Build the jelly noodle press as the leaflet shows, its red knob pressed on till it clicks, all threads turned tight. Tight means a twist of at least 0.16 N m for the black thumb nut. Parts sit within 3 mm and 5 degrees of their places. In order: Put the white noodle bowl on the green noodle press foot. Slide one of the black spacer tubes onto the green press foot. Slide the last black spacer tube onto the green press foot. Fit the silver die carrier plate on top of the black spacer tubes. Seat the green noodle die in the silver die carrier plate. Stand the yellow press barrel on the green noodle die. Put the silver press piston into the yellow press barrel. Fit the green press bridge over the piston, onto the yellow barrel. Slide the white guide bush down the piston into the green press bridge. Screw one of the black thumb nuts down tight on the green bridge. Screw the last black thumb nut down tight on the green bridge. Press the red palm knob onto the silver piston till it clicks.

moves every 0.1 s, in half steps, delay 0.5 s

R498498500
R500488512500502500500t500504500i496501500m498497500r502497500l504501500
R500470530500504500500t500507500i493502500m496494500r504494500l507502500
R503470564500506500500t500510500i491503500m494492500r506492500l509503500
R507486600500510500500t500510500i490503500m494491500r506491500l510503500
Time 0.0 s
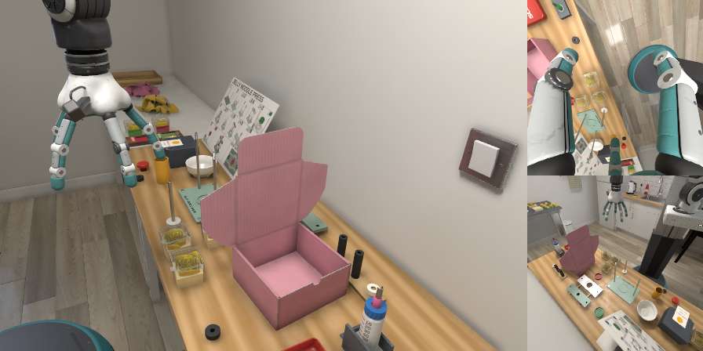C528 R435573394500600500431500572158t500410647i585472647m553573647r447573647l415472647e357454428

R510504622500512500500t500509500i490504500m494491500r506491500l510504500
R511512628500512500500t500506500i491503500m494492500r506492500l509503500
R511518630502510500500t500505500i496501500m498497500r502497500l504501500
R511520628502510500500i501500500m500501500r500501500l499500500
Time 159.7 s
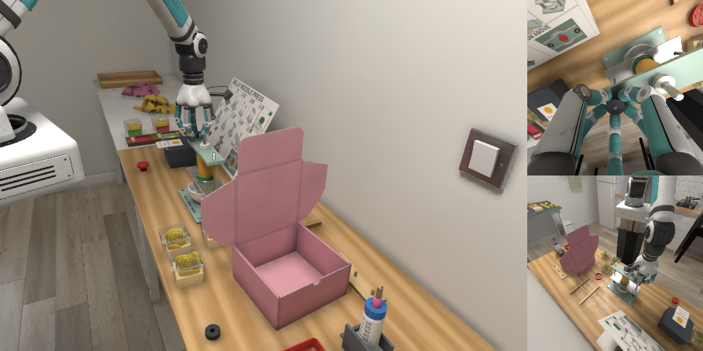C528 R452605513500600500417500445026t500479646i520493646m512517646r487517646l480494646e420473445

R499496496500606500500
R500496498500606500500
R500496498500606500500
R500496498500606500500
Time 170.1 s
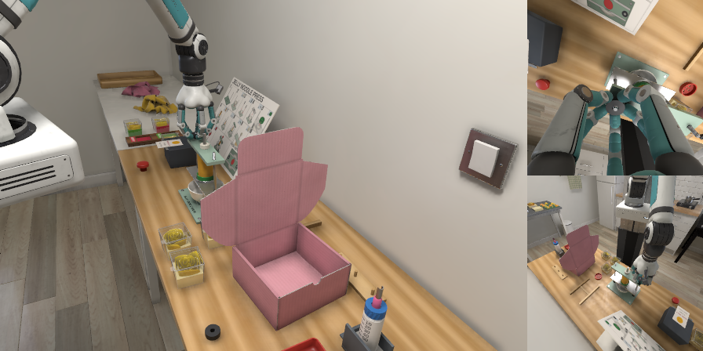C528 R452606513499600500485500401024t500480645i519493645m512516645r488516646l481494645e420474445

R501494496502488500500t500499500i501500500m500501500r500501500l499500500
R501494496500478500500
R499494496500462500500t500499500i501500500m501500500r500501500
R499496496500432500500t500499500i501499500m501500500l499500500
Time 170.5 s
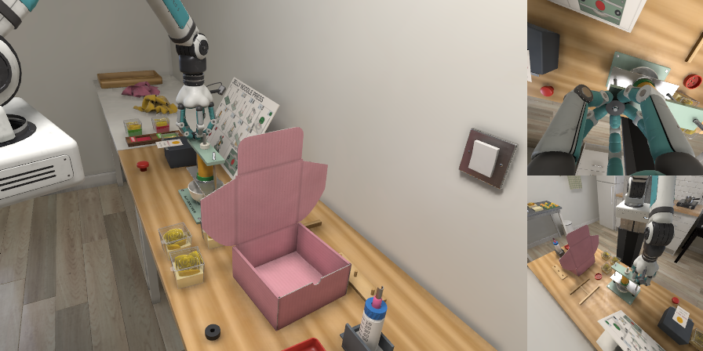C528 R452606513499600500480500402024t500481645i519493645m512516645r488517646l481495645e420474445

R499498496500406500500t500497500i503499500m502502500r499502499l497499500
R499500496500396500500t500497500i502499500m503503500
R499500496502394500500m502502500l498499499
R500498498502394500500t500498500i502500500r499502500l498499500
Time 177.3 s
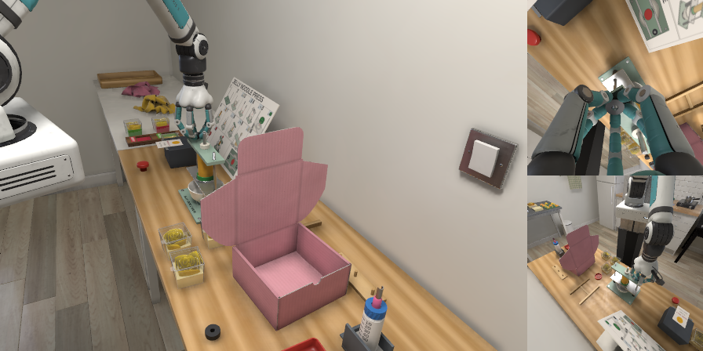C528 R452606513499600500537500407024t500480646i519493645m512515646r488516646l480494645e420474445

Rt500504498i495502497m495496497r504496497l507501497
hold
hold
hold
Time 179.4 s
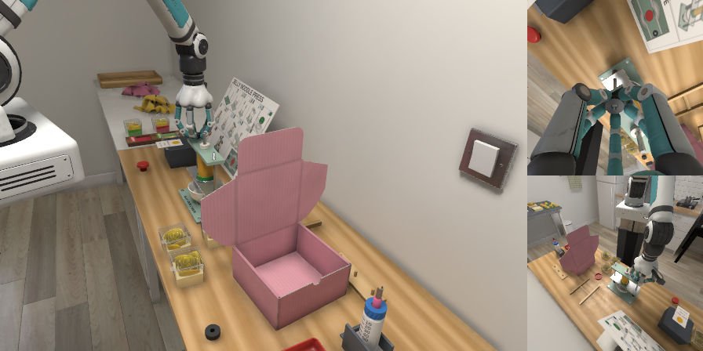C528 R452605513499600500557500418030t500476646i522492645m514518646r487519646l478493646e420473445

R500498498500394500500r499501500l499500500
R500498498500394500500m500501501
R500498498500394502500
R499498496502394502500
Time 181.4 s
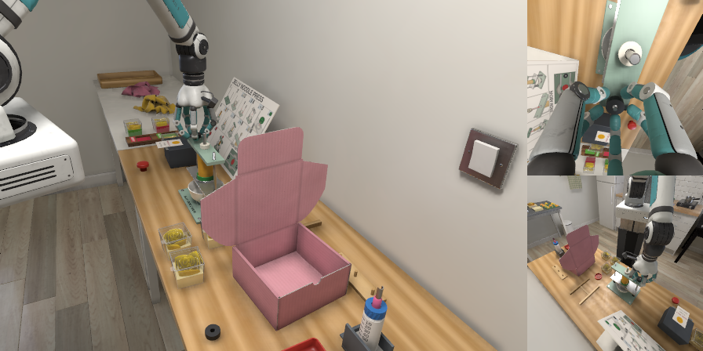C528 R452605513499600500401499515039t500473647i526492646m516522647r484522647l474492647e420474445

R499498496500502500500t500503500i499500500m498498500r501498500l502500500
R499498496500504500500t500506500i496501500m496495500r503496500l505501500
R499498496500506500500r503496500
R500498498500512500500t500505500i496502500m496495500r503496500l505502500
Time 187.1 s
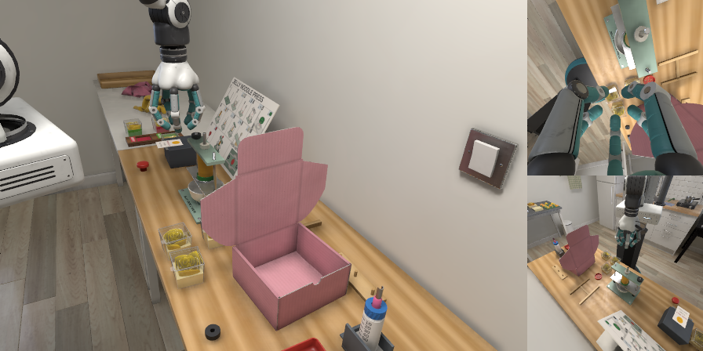C528 R451582464500600501568500427042t500471647i527491647m517523647r483523647l472491646e407449407

R539508379498484498500
R545508380498484500500
R552508383498484500500
R554508385498484498500
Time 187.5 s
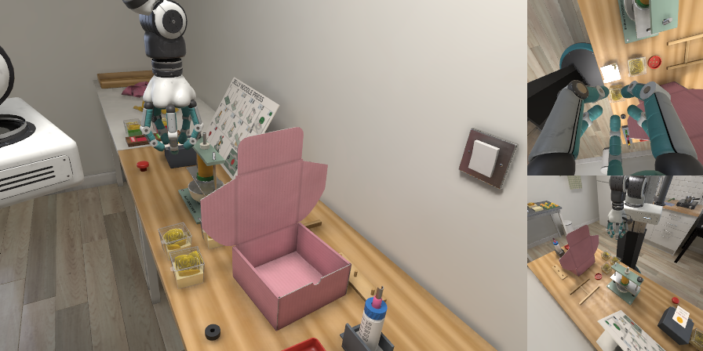C528 R454583437500600501576501435042t500471647i527491647m517523647r483524647l472491646e401446395

R556508385498484498500
R556520389498482498500
R555538393498480498500
R547564410498480498500
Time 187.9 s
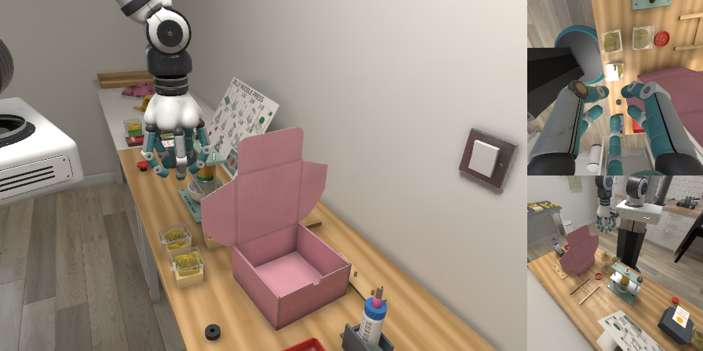C528 R462585412499600501584501445042t500471647i527491647m517523647r483524647l472491646e399445389

R536590430498480498500
R522612458498482500500
R512622482498482498500
R505624495498484498500
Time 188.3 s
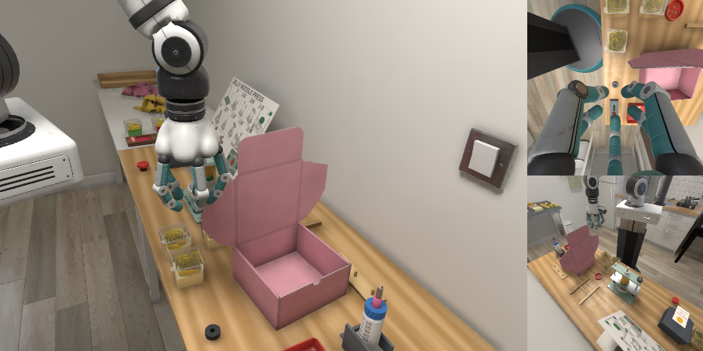C528 R473589387500600502590501457042t500471647i527491647m517523647r483524647l472491646e408446387

R502622500498484498500
R500604502500488498500
R500576502500492498500
R498542500
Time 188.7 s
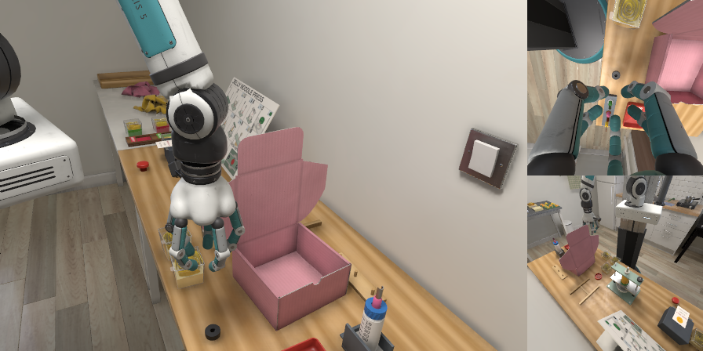C528 R479609375499600501595501470042t500471647i527491647m517523647r483524647l472491646e431454381

hold
hold
hold
hold
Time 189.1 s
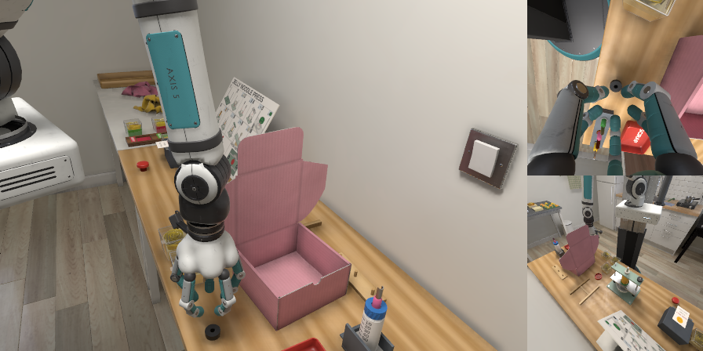C528 R479635374500600501598500481042t500471647i527491647m517523647r483524647l472491646e456473377

R498500500
R498502502
hold
hold
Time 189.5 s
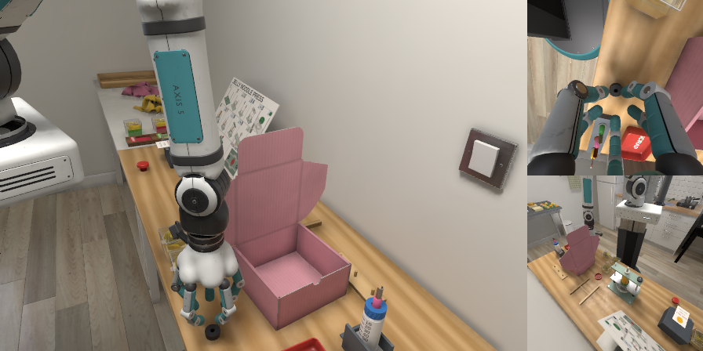C528 R479637375500600500598500481042t500471647i527491647m517523647r483524647l472491646e458475377

R500502500500498500500
R502520498
R504540497500498500500
R504552497
R502552498
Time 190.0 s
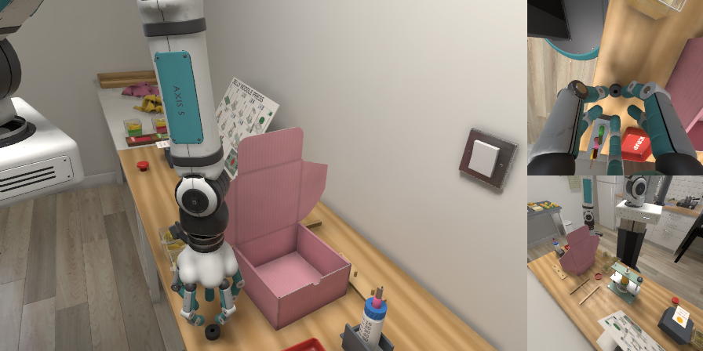C528 R479637375500600500598500481042t500471647i527491647m517523647r483524647l472491646e458475377

R500542498
R498528500
R498512500
hold
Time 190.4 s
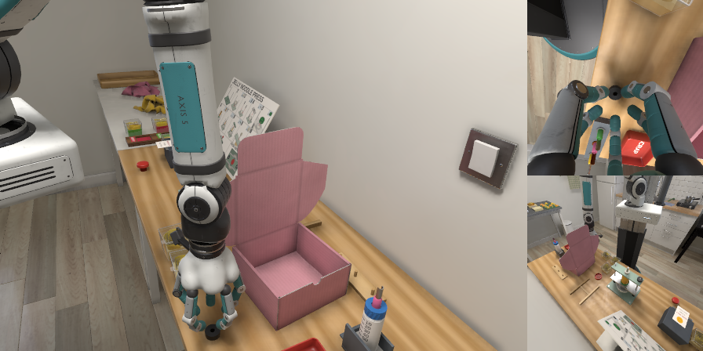C528 R480642375500600500598500482042t500471647i527491647m517523647r483524647l472491646e461479377

hold
Rt500502500i498501500m499499500r501498500l501500500
Rt500505500i495502500m497496500r503496500l504501500
Rr503496500l508502500
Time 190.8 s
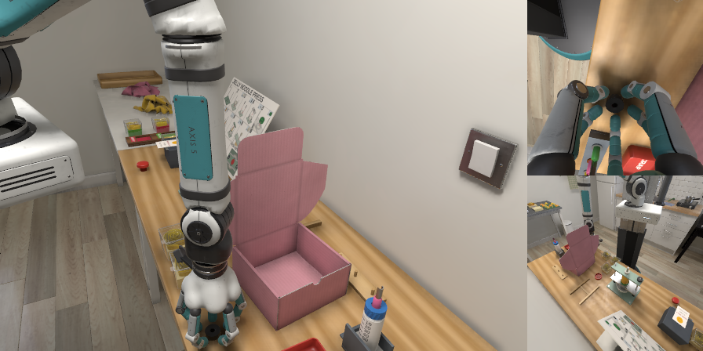C528 R480651374500600500598500482042t500471647i527491647m517523647r483524647l472491646e467488376

Rt500505500i495502500m497496500r503496500l504501500
Rt500505500i495502500m497496500r503495500l505502500
Rt500501500i498500500m499499500r501499500l501501500
Rt500504498i494502497m496495497r504495497l506502497
Rt500507497i490503495m494491495r506491495l511503495
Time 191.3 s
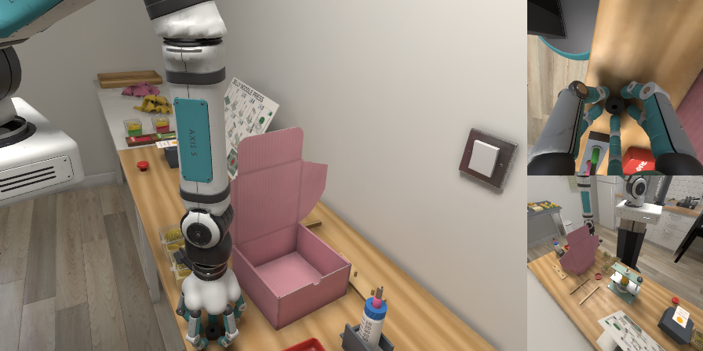C528 R480652374500600500598500482039t500473647i526492647m516522647r484522647l473491646e467488376

R498494500500498500500t500509496i488504494m492490494r507489494l513504494
R498472500500490500500m493491495r507491495l511504495
R498444500500478500500
R498410500500456500500m494491495
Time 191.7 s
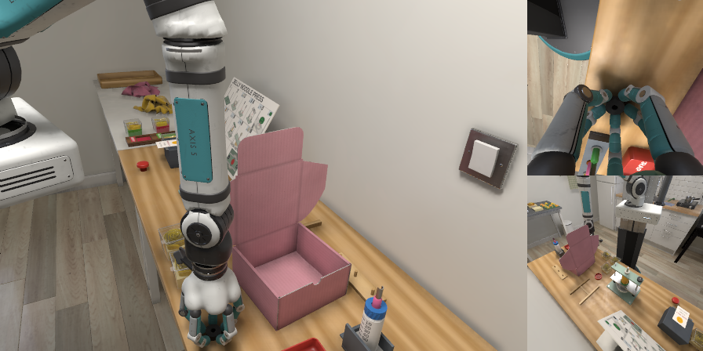C528 R480652374500600500598500482028t500478647i520493647m513518647r487518647l479493647e467488376

R498384500500434500500
R498372500500424500500r506491495l510505495
R498372500500422500500
R498372500500420500500
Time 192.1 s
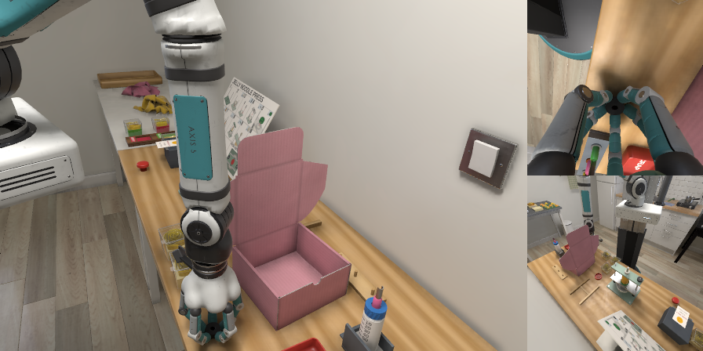C528 R480649374500600500599500485025t500480646i518494646m512517646r488516646l481493646e466486376

R496374501500420500500
R493386505500422502500
R483402511500422502500
R463418526500420502500
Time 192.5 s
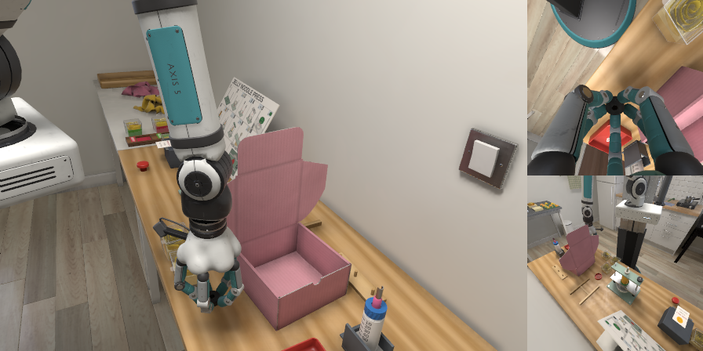C528 R480627374500600500596500528025t500480646i518494646m512517646r488516646l481493646e450467379

R446432544500422500500
R438460572500430500500
R443486595500438500500
R462500603500438502500
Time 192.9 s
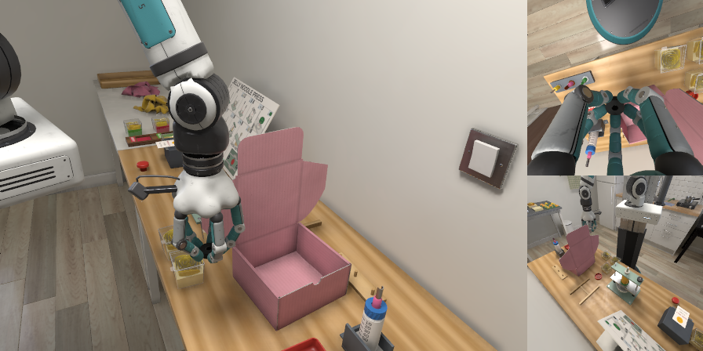C528 R479600375500600500564500577025t500480646i518494646m512517646r488516646l481494646e425452382

R482502600500436502500
R494502596502430502500
R500500595502424502500
R502500599502422502500
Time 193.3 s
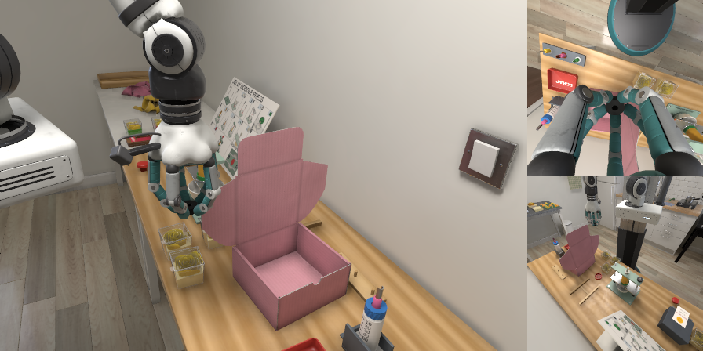C528 R469586385501600500512500599025t500480646i518494646m512517646r488516646l481494646e404446386

R506500608502422500500
R509500618502422500500
R512502624502422502500
R512502626502422502500
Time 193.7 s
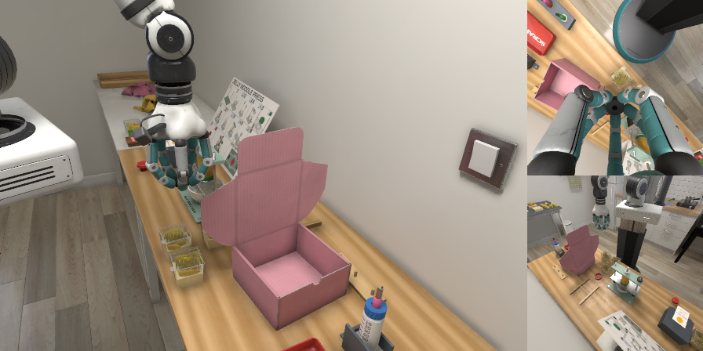C528 R464586409500600499457501590025t500480646i518494646m512517646r488516646l481494646e402446390

R513502628502422500500
R512502624502422500500
R511504616502422502500
R509510602502426502500
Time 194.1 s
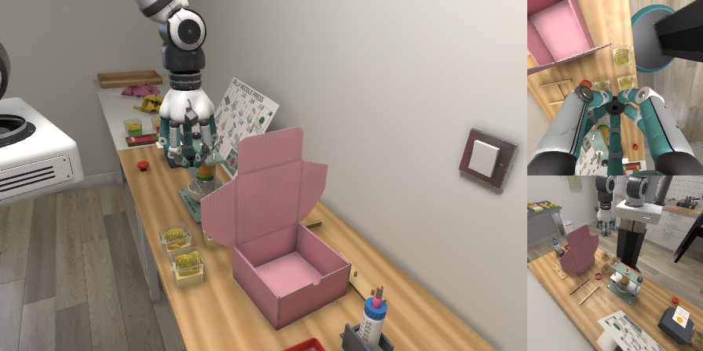C528 R465586429500600499418501557025t500480646i518494646m512517646r488516646l481494646e407447396

R509518586502432500500
R507530560502448500500
R505536536502466500500
R502524516502484500500
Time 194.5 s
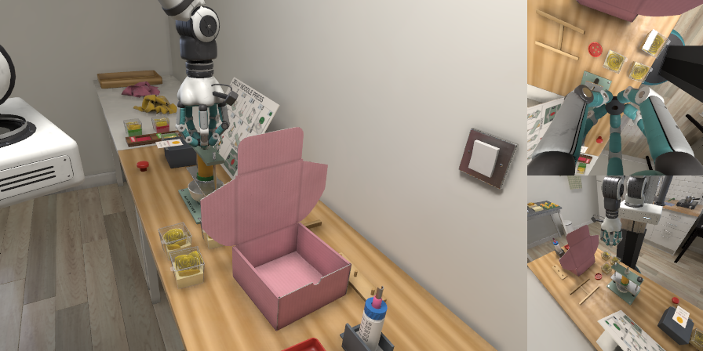C528 R468586460500600499400500495025t500480646i518494646m512517646r488516646l481494646e417452412

hold
R501498496502500500500
R501498496
hold
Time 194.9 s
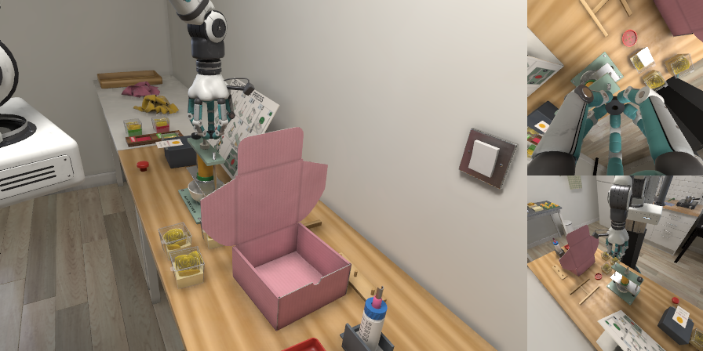C528 R469590475500600498411499454025t500480646i518494646m512517646r488516646l481494646e421457420

R500500498
hold
hold
R501498494i490502495m493491495l510505495
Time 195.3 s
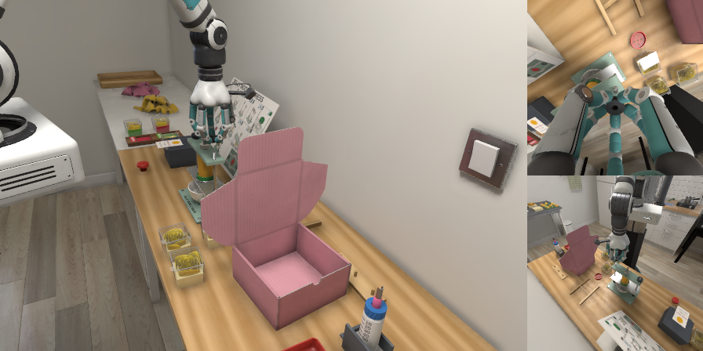C528 R470594478500600499415500448025t500480646i518494646m512517646r488516646l481494646e423459423

hold
hold
hold
R502514498502500502500
R501528496
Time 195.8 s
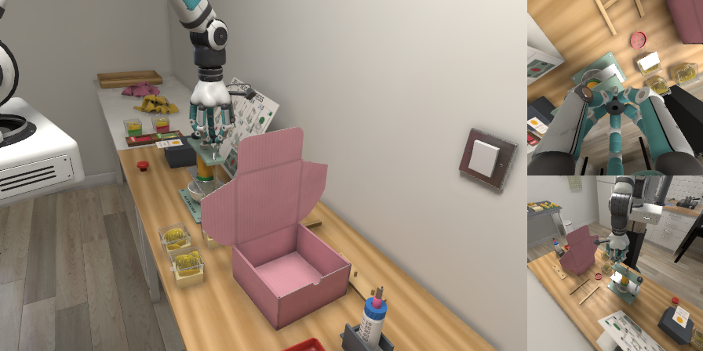C528 R470594478500600499415500448025t500480646i518494646m512517646r488516646l481494646e423459423

R501530496
R502526498
R500520498
R499514496
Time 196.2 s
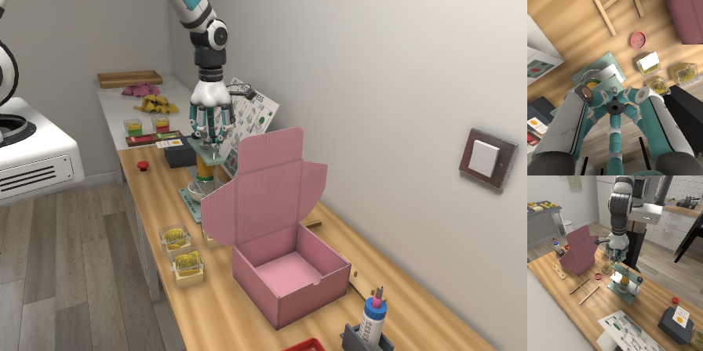C528 R470594477500600499415500448025t500480646i518494646m512517646r488517646l481494646e423459423

R499506496
hold
hold
hold
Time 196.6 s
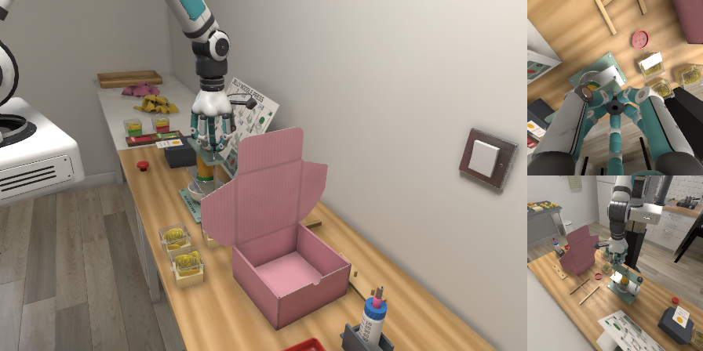C528 R470600477499600500415500448025t500480646i518494646m512517646r488517646l481494646e426462426

hold
hold
hold
hold
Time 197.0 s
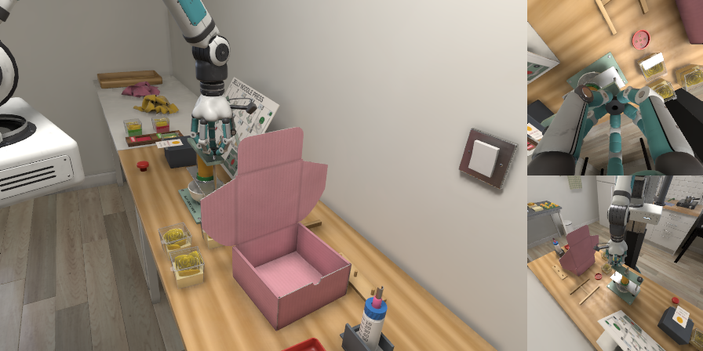C528 R470602477499600500415500448025t500480646i518494646m512517646r488517646l481494646e427463427

hold
R499504496500504500500
R499510496500510500500
R500512498500520500500
R502508498500536500500
R500502498500566500500
R500500498500592500500
R500500498500604500500i491504495m492491494r504491495
R500500498500606500500
